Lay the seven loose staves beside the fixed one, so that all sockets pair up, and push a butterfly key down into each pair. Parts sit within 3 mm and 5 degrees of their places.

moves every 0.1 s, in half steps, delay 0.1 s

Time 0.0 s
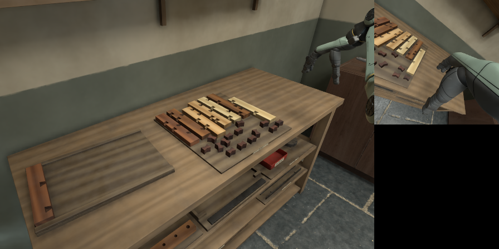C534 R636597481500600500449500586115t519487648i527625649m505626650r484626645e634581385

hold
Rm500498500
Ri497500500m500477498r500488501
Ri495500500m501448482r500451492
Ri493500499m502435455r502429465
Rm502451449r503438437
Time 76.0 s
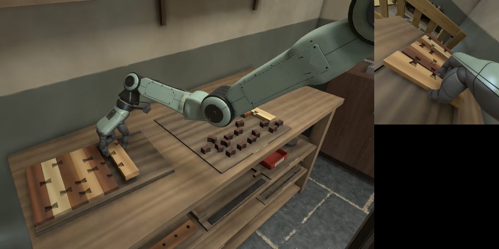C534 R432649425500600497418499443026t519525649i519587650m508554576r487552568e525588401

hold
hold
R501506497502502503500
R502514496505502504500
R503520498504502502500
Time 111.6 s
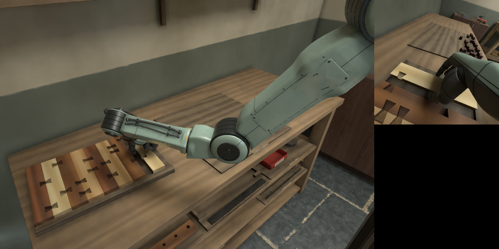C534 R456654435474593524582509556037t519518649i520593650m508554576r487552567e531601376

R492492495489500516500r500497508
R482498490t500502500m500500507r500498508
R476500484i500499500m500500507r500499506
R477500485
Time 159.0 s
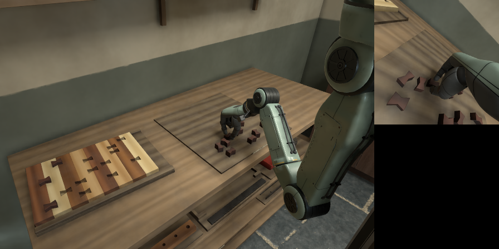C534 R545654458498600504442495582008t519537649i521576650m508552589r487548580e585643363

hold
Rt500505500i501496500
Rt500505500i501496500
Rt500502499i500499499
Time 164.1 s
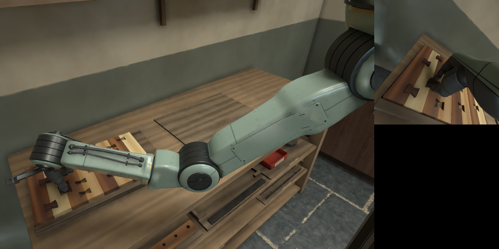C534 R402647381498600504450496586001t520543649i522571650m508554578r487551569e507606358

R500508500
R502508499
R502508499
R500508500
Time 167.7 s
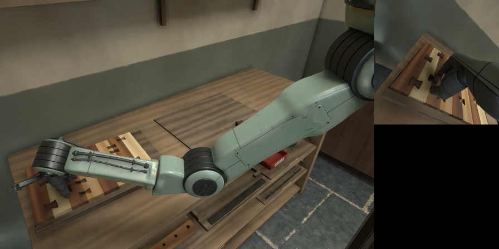C534 R405648376498600503450496586008t520537649i521576650m508552589r487549580e509609356

R500494500
R504484502
R522470513
R546466526
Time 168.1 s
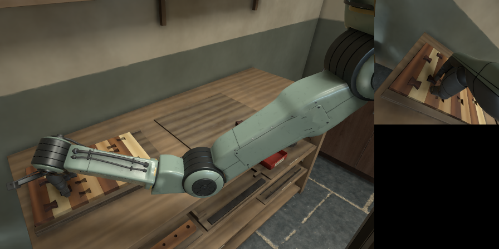C534 R406646377499600503450496586008t520537649i521576650m508552589r487549580e509609356

R567478539500498500500
R581492547
R593500552500498500500
R603500556
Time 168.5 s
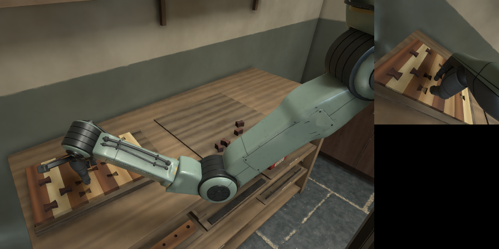C534 R422642386498600503449496586008t520537649i521576650m508552589r487549580e519619360

R611500558499498498500
R613502558
R616502559501498497500
R616500559
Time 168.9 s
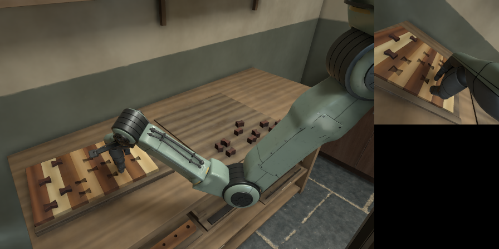C534 R446642398497600503447496585008t520537649i521576650m508552589r487549580e537631365

R616500559502498499500
R616502559
R617502561
R614500563501498497500
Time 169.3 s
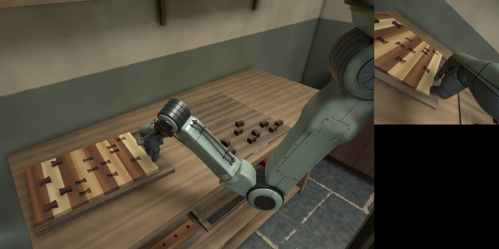C534 R472642411497600503446496584008t520537649i521576650m508552589r487549580e556639368

R609500563
R607500562499498498500
R602500558
R595500555502498499500
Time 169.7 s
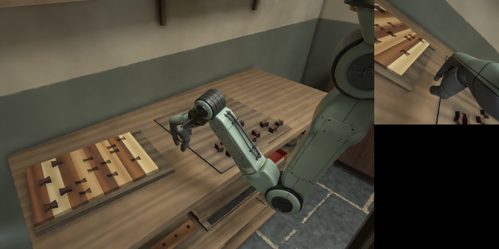C534 R496641425497600502444496583008t520537649i521576650m508552589r487549580e572642368

R590500554502498499500
R588500550
R585500545
R583500542502498499500
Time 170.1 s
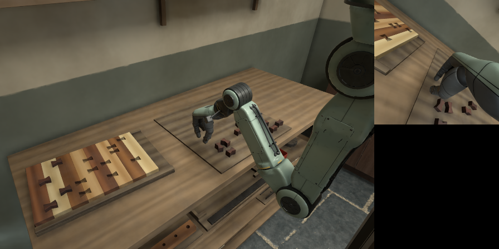C534 R517641437497600503443496582008t520537649i521576650m508552589r487549580e581643366

R586502540
R587500537
R588500534
R590500530
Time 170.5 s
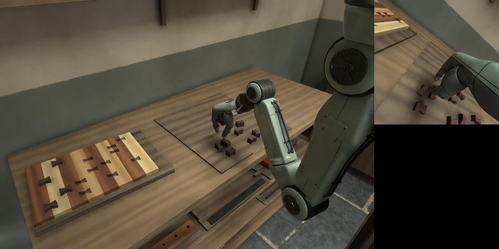C534 R536641445496600503442495581008t520537649i521576650m508552589r487549580e585643364

R590500526
R590502523
R592504522
R588506520
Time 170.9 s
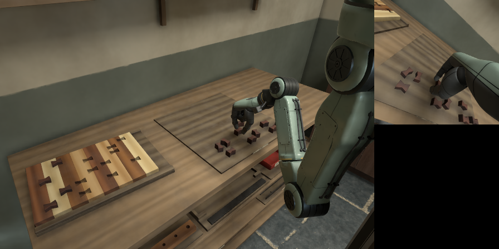C534 R557642451496600503442495581008t520537649i521576650m508552589r487549580e586643364

R559516514501502497500
R527524507
R511524503
R507520500502500499500
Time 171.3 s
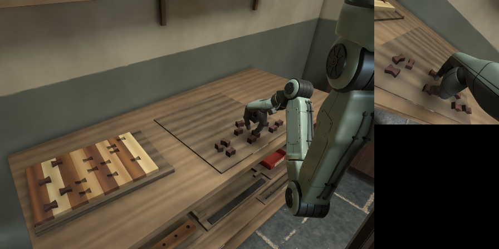C534 R568645454497600504443495582008t520537649i521576650m508552589r487549580e586643363

R505514501
R504506502
hold
R500502500
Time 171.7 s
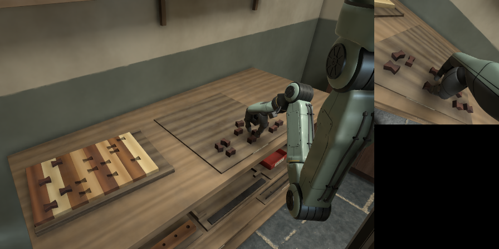C534 R569648454497600504443495582008t520537649i521576650m508552589r487549580e586643361

hold
hold
hold
R501512497
R501522495
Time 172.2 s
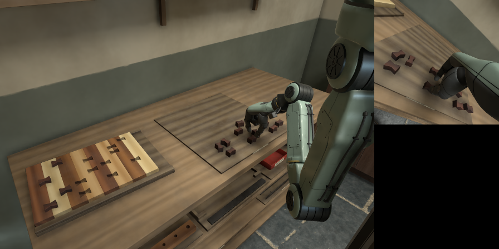C534 R569648454497600504443495582008t520537649i521576650m508552589r487549580e586643361

R501526495
R501524497
R500516500
R499508503t500502500i500499500
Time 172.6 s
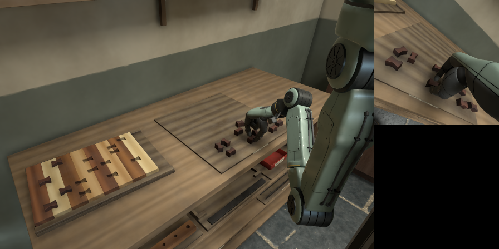C534 R569654453497600504443495582008t520537649i521576650m508552589r487549580e586643356

R500504500t500506500i501496500
hold
Rt499505500i500496500
Rt500505500i500496500
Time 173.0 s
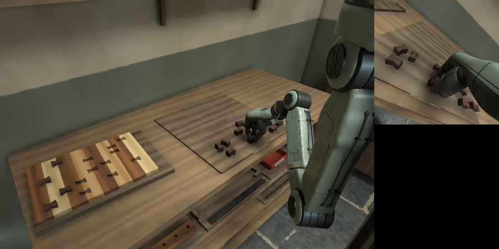C534 R569655453497600504443495582002t520541649i522573650m508552589r487549580e586643356

Rt500502499i500498499
Rt501506498i501495498m500500497r500500497
Rm500500496r500500496
R500498500t501507498i501494499
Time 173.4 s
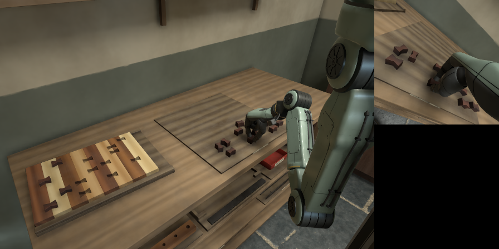C534 R569655453497600504443495582001t519542649i521572650m508553589r487549579e586643356

R500486500m500500496r500500496
R498470501m500500496
R496450500m500500496r500500497
R487438498m500500496r500500497
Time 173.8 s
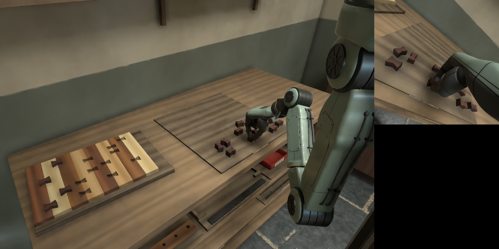C534 R569651453497600505443495582000t520543649i522571650m508553584r487549574e586643358

R454450492
R420472487497498499500m500500497r500501497
R405488484
R404494483
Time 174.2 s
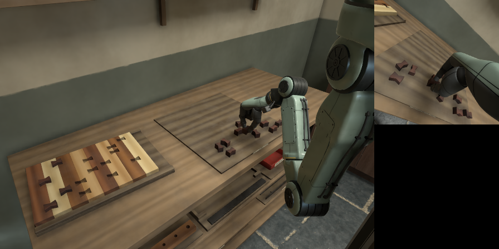C534 R559641452498600504442495582000t520543649i522571650m508553580r487549571e586643365

R406498479499500503500m500501499r499501499
R409500475
R408500473
R408500471
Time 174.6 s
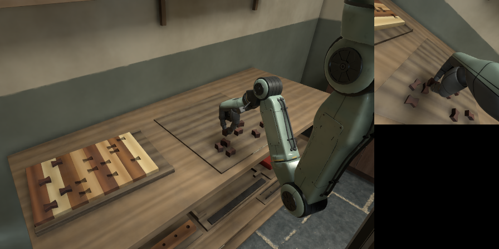C534 R538640447498600503442496582000t520543649i522571650m508554578r486550569e584643365

R411500467
R411500464
R411500460499502503500
R409500456
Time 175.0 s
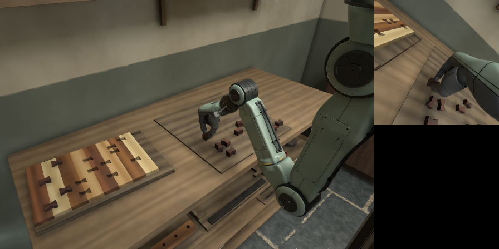C534 R518640440498600503442496582000t520543649i522571650m508554578r486551569e580643367

R405502454500502500500
R399500451
R394500446501502502500
R390500447
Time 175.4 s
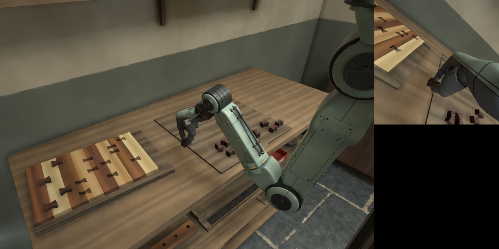C534 R496641429498600504444496583000t520543649i522571650m508554578r486551569e572642370

R388500448499502503500
R386498449498502501500
R387500450
R386500453499502503500
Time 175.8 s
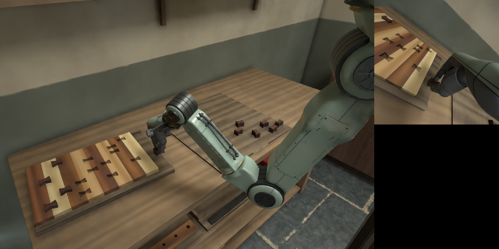C534 R471641417498600504446496584000t520543649i522571650m508554578r486551569e556638371

R386500453
R386498453
R386498453500502500500
R385500452
